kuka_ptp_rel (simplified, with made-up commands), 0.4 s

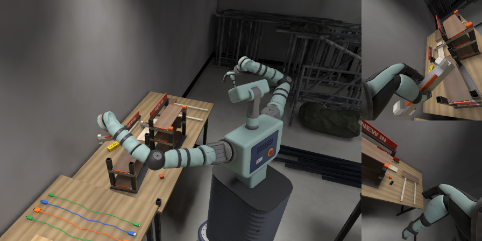R joints 88 93 -46 114 122 -103 77, 466 -306 472, 0 0 -100, 100 0 0, 81, tips 13 -10 103, 18 89 104, 3 90 105. L joints 62 92 -27 61 140 -102 -4, 498 556 431, 1 0 -100, -90 44 -1, 20, tips 13 -23 104, 17 -56 106, 2 -56 105. Torso joints 236. Base. Camera -562 998 1336, 62 -53 -59, -64 -77 1

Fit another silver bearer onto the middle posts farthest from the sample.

R: PTP_REL {A1 0.01, A2 0.12, A3 0.04, A4 0.12, A5 0.07, A6 0.02, A7 0.03}
L: PTP_REL {A1 -0.17, A2 0.17, A3 0.07, A4 0.17, A5 0.12, A6 0.09, A7 -0.01}
L: GRIP(5.7)
SET_base({forward -10.7, left 12.1, turn_left 0.27})
